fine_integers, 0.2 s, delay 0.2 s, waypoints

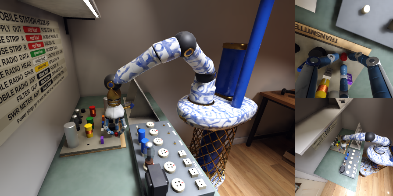R 593 -33 52, 0 -1 -100, 42 91 -1, 27, tips 0 -22 147, 18 10 146, -19 11 147. Base. Camera 756 566 497, -45 -80 -40, -88 48 3
59304,-3258,5180,6685,30647,-163,2702,0,-2175,14668,1829,1047,14644,-1896,1055,14663,0,0,0

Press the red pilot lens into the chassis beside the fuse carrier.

59304,-3258,3780,6654,30542,-135,2755,0,-2197,14676,1795,1041,14567,-1920,1078,14675,18,-45,-4
